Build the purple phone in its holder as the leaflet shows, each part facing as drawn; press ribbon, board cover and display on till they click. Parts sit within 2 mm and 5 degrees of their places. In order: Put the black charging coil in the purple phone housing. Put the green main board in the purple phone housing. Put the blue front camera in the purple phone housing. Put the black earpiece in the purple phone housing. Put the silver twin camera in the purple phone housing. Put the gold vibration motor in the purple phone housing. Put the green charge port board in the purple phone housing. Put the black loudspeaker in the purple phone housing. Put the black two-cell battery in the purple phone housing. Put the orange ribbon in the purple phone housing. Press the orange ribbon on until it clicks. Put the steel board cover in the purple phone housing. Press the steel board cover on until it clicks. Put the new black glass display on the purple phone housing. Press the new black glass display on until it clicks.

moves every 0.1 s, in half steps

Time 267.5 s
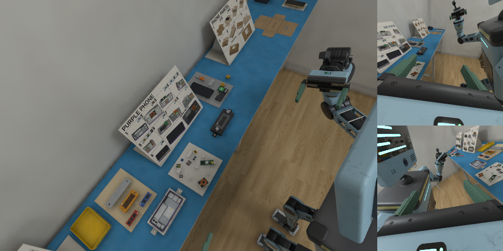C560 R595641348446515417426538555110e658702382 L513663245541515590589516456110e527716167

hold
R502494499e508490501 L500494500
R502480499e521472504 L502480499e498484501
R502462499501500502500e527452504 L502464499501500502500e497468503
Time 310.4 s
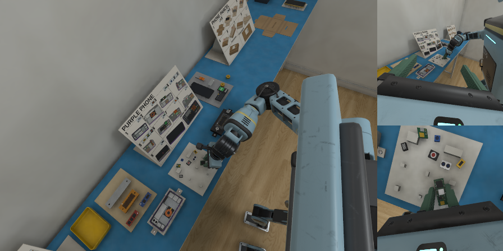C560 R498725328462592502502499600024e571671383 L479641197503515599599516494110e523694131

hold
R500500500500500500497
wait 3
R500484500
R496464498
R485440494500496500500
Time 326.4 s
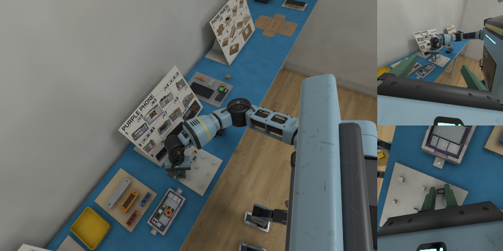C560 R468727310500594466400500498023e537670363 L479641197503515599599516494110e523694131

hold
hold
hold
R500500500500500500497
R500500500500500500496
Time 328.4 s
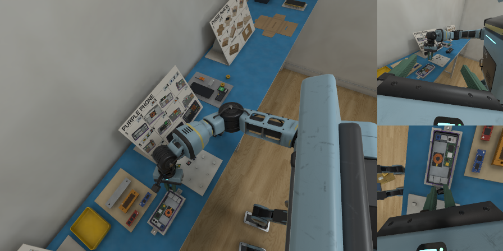C560 R458710290495594467402502521017e525663351 L478641197503515599599516494110e523694131

R455500403498532501500
R455504403497532500500
R455510406499532498500
R457520412500530500500
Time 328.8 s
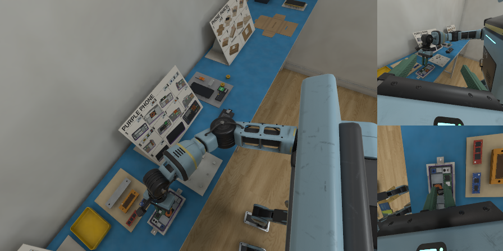C560 R448711270488594468410503543017e517663333 L479641197503515599599516494110e523694131

R463532422500526500500
R478544454500516500500
R491550482
R497540500498502501500
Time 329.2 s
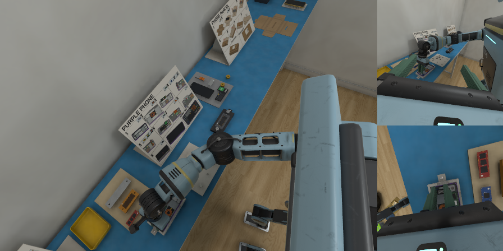C560 R443718258484594470416503554017e514665320 L478641196503515599599516494110e523694131

R498522501
hold
hold
hold
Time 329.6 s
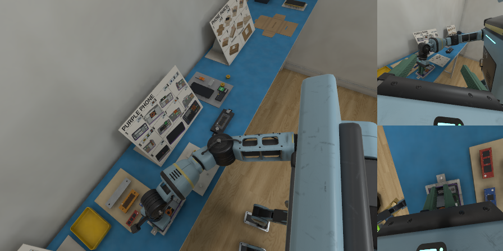C560 R443722258484594470416503554017e515666320 L479641197503515599599516494110e523694131

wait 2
R498506501
R498510501
R500510500500498500500
R500506500
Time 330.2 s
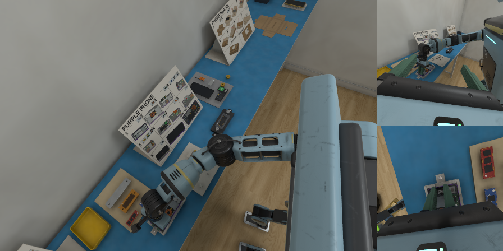C560 R443723259484594470416503554017e515667320 L478641197503515599599516494110e523694131

hold
hold
hold
R502500499
hold
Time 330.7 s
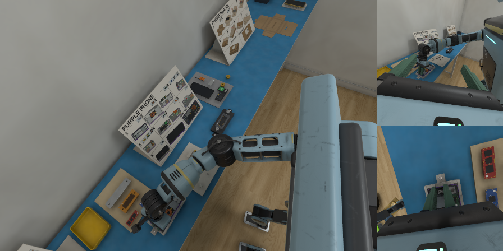C560 R443724258484594470416503554017e515667319 L478641197503515599599516494110e523694131

hold
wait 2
R500500500500500500510
R500500500500500500504
hold
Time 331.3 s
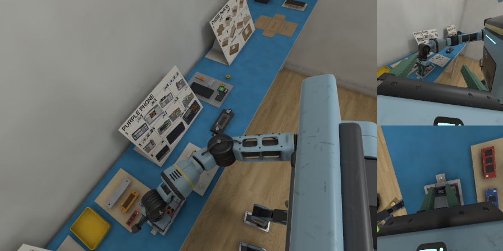C560 R443724258484594470416503554027e515667320 L479641197503515599599516494110e523694131

R500500500500500500497
hold
hold
R500498500500500500497
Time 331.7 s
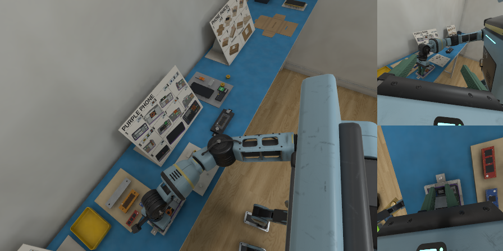C560 R443724258484594470416503554024e515667320 L479641197503515599599516494110e523694131

R500494500
R500494500
hold
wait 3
R500484500501500502507
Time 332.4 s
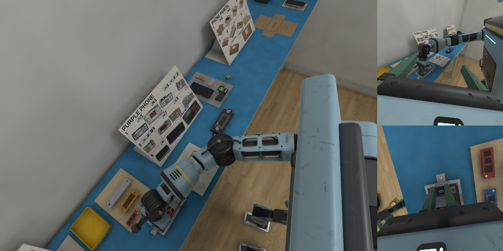C560 R443723258484594470416503554021e515667320 L479641197503515599599516494110e523694131

R503466503
R509448518
R519442536
R533454563
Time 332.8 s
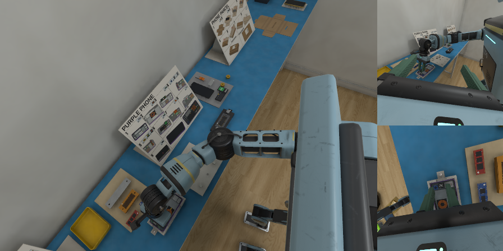C560 R445713262483594470416502554028e515663326 L478641196503515599599516494110e523694131

R547476583502502499500
R553490594
R551492592
R551494595502500499500
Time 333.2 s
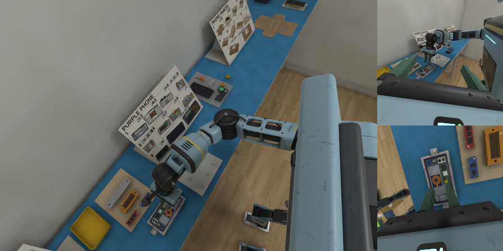C560 R455709281483594471416501555028e523663347 L478641197503515599599516494110e523694131

R551498592
R553500594502502499500
R551502592
R551506595
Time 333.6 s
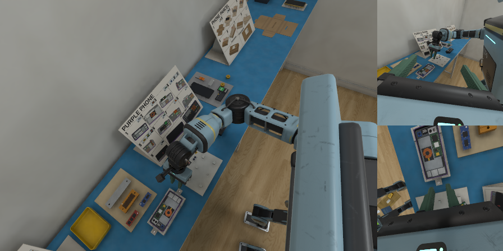C560 R465708299482594472417501556028e536663365 L479641197503515599599516494110e523694131

R551508595503500500500e574492566
R551510592503502500500e575490561
R550512591e576492552
R548520588
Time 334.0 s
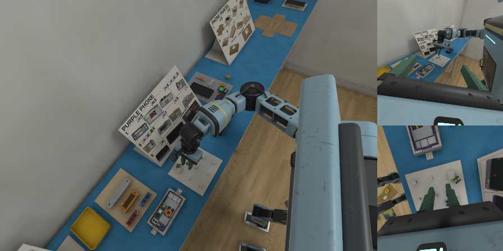C560 R478711322482595474418500557028e552662378 L478641196503515599599516494110e523694131

R540526575501500502500
R526542548
R512548521
R501536504
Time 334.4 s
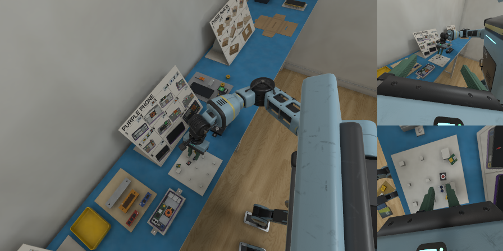C560 R484719333481595474417499556028e562664382 L479641197503515599599516494110e523694131

R498520501
hold
hold
R500500500
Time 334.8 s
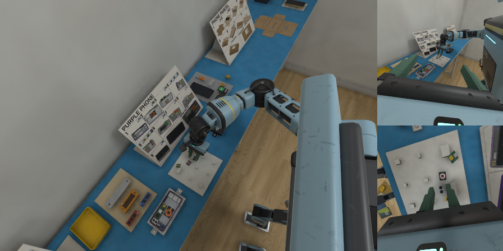C560 R484721333481595474418499557028e562665382 L479641197503515599599516494110e523694131

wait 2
R500510500500502500495
R502522499
R502526499
R500522500
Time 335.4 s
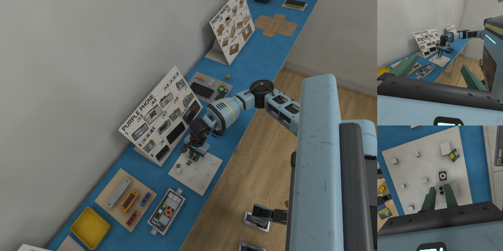C560 R484724333481595474418499557023e563666382 L479641197503515599599516494110e523694131

R500516500
hold
hold
hold
R500500500500500500497
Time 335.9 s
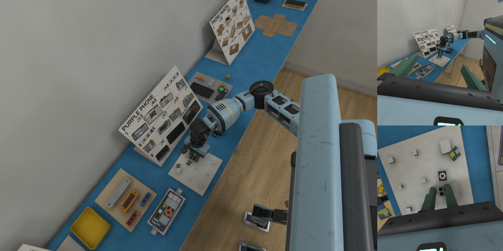C560 R484727333481595474418499557023e563667381 L479641197503515599599516494110e523694131

R500500500500500500496
R500500500500500500497
hold
R500500500500500500497
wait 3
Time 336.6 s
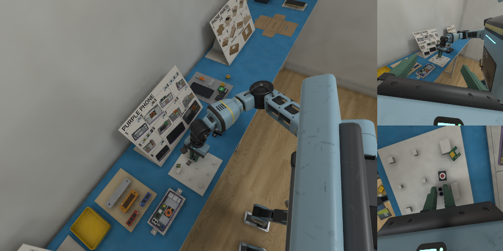C560 R484727333481595474418499557017e563667381 L479641197503515599599516494110e523694131

R500484500
R500464500
R500438500
R500418500
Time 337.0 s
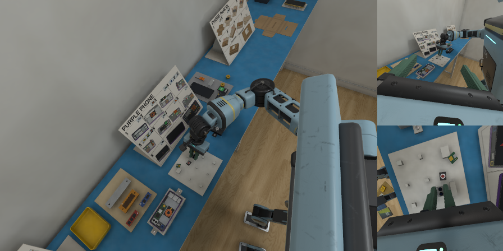C560 R484717333481595474418499557017e563664382 L478641197503515599599516494110e523694131

R500416500
R501428502
R500450500
R500470500e494482502
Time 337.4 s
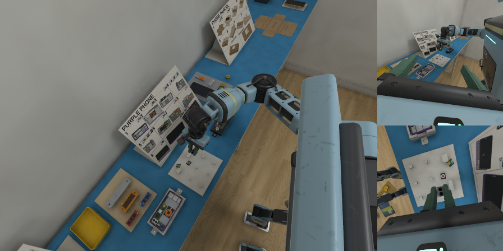C560 R484703333481595474418499557017e562659383 L479641197503515599599516494110e523694131

R500486500
hold
R500500500
hold
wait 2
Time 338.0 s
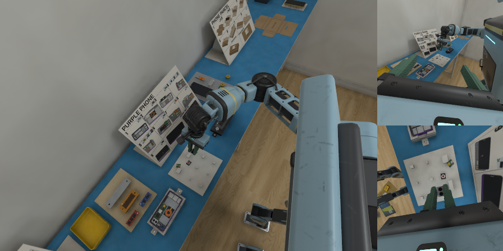C560 R484702333481595474418499557017e562657384 L479641197503515599599516494110e523694131

B503502500
B511509501
B521517502
B529524503
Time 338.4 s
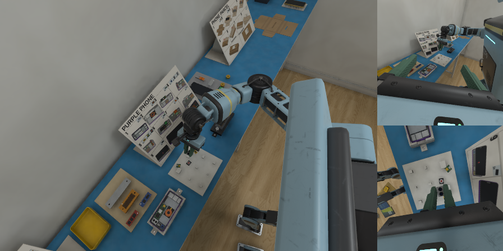C560 R477702330481595474418499557017e556657382 L472641194503515599599516495110e518694128

B532526503
B528523502
B519515501
B508506501
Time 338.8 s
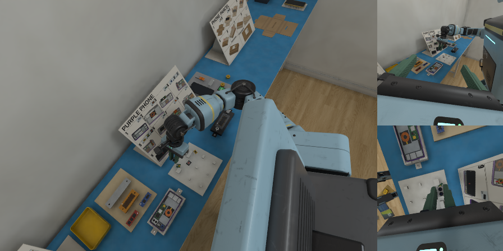C560 R462702324482595474418499557017e541657376 L458642188502515599599515495110e504694123

hold
hold
hold
hold
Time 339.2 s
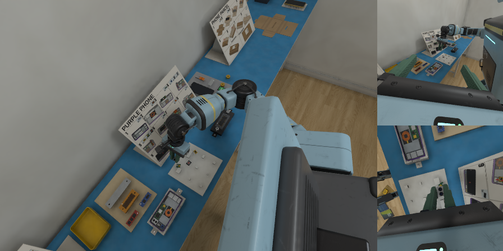C560 R463702324481595474417499556017e541657376 L460641188502515599599516495110e504694123

hold
hold
hold
R497500493500506500500
